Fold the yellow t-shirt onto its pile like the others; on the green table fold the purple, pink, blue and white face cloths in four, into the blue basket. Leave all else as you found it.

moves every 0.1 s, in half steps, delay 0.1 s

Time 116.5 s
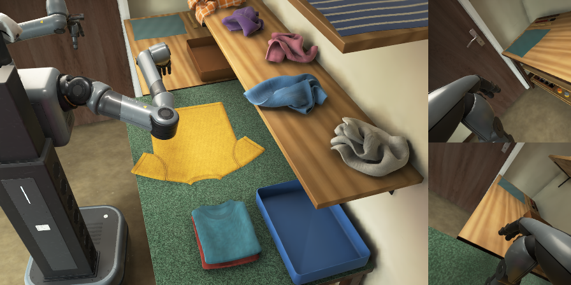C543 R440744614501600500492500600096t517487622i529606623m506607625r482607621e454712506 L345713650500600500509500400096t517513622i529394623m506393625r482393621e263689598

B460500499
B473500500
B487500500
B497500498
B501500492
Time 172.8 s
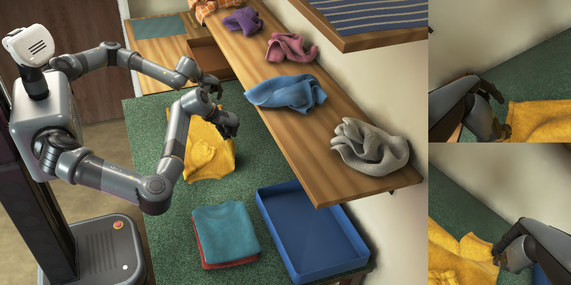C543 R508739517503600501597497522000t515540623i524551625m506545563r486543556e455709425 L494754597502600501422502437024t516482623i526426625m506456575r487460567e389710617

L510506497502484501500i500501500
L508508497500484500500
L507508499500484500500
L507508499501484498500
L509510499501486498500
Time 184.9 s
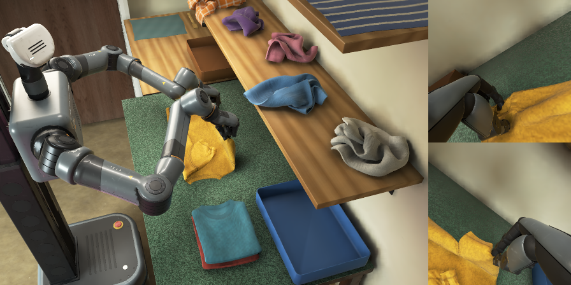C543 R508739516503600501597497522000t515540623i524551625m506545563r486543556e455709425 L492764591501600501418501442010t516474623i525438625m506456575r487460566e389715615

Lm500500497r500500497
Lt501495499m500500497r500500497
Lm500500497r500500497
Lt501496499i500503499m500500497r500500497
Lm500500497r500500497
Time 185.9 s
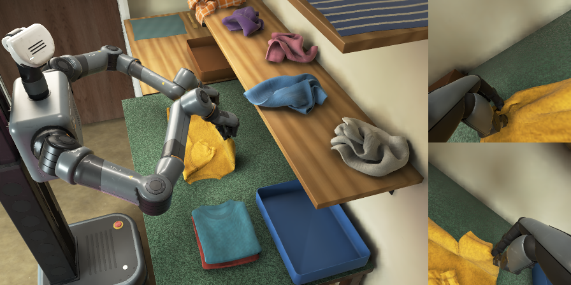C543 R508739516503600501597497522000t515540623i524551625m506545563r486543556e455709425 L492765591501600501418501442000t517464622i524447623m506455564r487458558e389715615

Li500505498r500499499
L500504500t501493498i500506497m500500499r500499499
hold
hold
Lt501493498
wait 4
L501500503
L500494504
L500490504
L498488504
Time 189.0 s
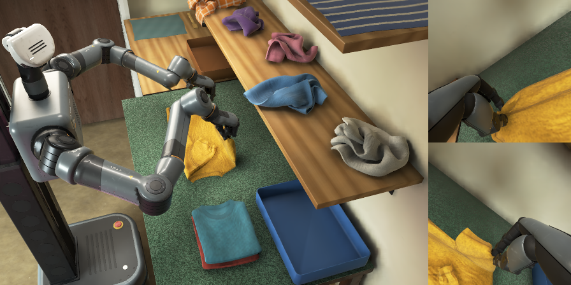C543 R508739517503600501597497522000t515540623i524551625m506545563r486543556e455709425 L488756596501600501410501456000t517464622i524447623m506455563r486457557e381709620

R479516498 L495502496
R476520497 L493504495
R476524495500498500500 L493504497
R476526495 L493506497
R476526495500498500500 L493504495
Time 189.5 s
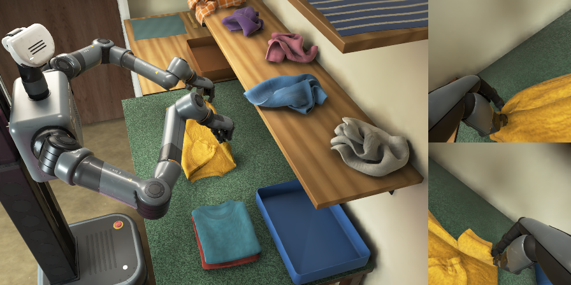C543 R503744516503600501597497523000t515540623i524551625m506545563r486543556e454711423 L487757595501600501410501456000t517464622i524447623m506455563r486457557e380709621

R476524495500498500500 L493504495
R476524495500496500500 L493504497
R476526495 L493506497
R476526495499498502500 L493506497
R476526495499498502500 L493506495
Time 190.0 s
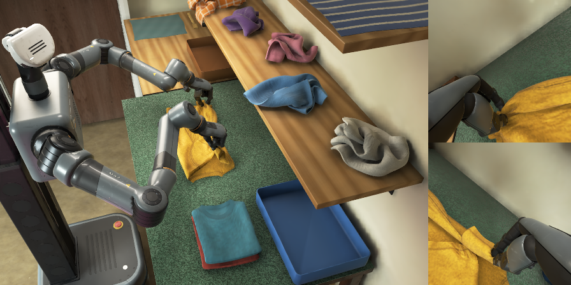C543 R497751514503600501597497525000t515540623i524551625m506545563r486543556e451715419 L485759594501600501410502456000t517464622i524447623m506455563r486457557e379710621

R476526495500498500500 L493506495
R476526495500498500500 L493506497e494494504
R476524495500498500500 L493504497
R478518495 L494502498
R480510496e497498492 L493504497
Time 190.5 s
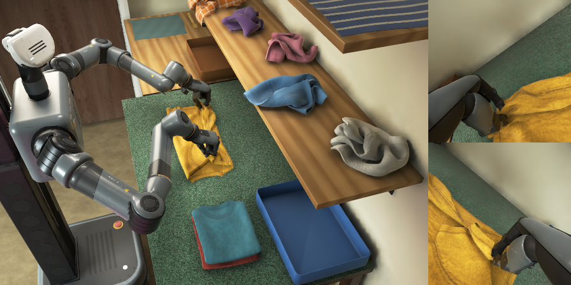C543 R490758513502600501596498527000t515540623i524551625m506545563r486543556e448718416 L483760593501600501410502456000t517464622i524447623m506455563r486457557e378709622

R480508496 L493504497
R480508496 L494502498
R489506495
hold
L500500500
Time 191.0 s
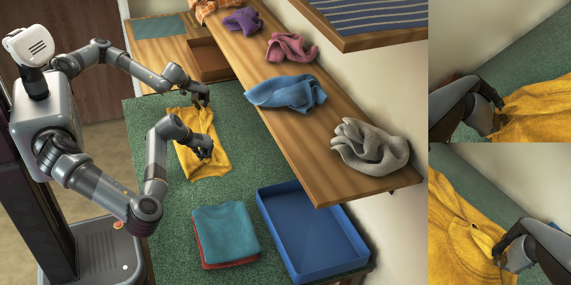C543 R485760512502600501596497527000t515540623i524551625m506545563r486543556e447719414 L482761592501600501410502456000t517464622i524447623m506455563r486457557e377710622

hold
hold
hold
L492498499
L486498497
L484496498
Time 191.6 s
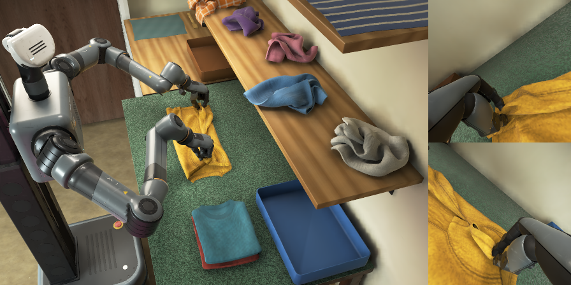C543 R485760512502600501596498527000t515540623i524551625m506545563r486543556e447718414 L481761592501600501410501456000t517464622i524447623m506455563r486457557e377710622

L484496498
L484496496
L484496496
L486498497
L484502496
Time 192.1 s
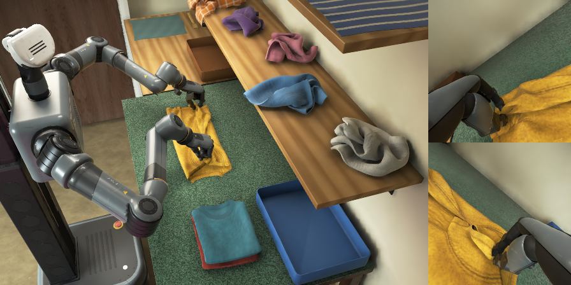C543 R485760512502600501596498528000t515540623i524551625m506545563r486543556e447718414 L476760591501600501410502456000t517464622i524447623m506455563r486457557e373708623

L484504496
L486502497
L486502497
L486502497
L491502496
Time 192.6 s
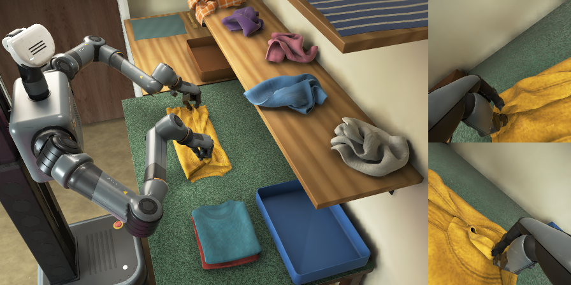C543 R485760512502600501596498528000t515540623i524551625m506545563r486543556e447718414 L472761590501600501410502456000t517464622i524447623m506455563r486457557e370708624

hold
hold
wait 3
R496500498 L498500499i500506498
R494500500t503505498i500495498m500499502r500499502 L496500500t500498500i500501500m500500502r500501502
R492500499t502491500i501510500m500500506r500497506 L494500500t500509501i501489502m500501507r500502506
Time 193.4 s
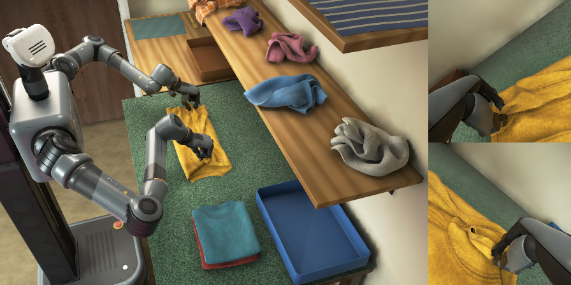C543 R485760512502600501596498528000t515540623i524551625m506545563r486543556e447718414 L471761590501600501410501456000t517464622i524447623m506455563r486457557e370708624

R493502497t502480500i502521500m500499510r500499507 L494500500t500516501i502481502m500500508r500501506
R494502498t502478501i502523500m500501507r500499505 L494500500t500517501i502481501m500500506r500501506
R494502498t501485500i502516500m500500505r500499505 L494500500m500500506r500501505
R493500497t500494500i500506500m500500503r500499504 L494500500t500505500
R492500499 Li500499500
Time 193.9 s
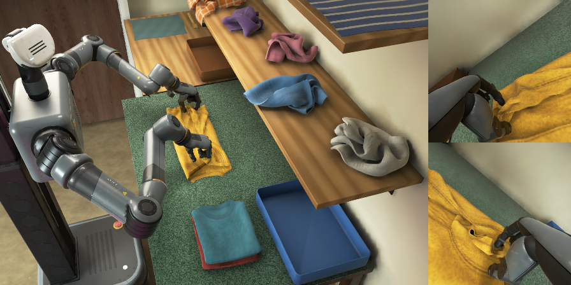C543 R483761511502600501596497527023t517520624i526573625m506545573r487541564e447719414 L470761589501600501410501456022t517480624i526427625m506456572r487460565e368707625

R494500500 L496500498
R492502499 L494500500
R487502495 L487500499
R479500494 L484500498
R477498493 L482500497
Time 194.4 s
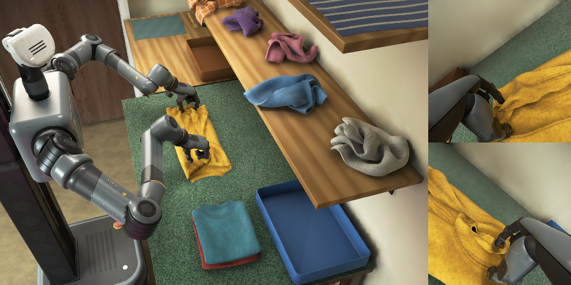C543 R481761511502600501596498528025t517518624i526574625m506544575r487540567e446719413 L468761589501600501410501456024t517481624i526426625m506456575r487460566e367707625

R477500493 L483498500
R477502493 L483498500
R477502493 L481500499
R479500494 L482500497
R479498494500498500500 L484498498500502500500
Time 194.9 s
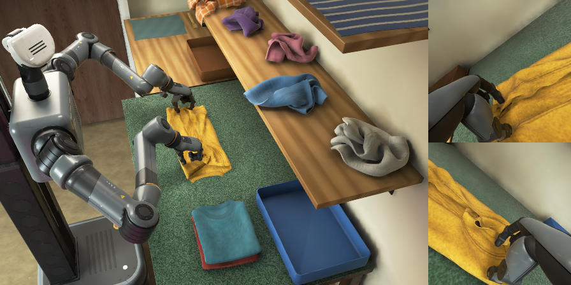C543 R474761509502600501596497528025t517518624i526574625m506544575r487540567e444720411 L463761589501600501410502456024t517481624i526426625m506456575r487460566e363705626

R486488492500490500500 L489486495500510500500
R493476491500482500500 L495472491500518500500
R496470490499478502500 L498464488500522500500e492464503
R498470488499478502500e492460471 L498462488500522500500
R498470488500478500500 L500464489500522500500
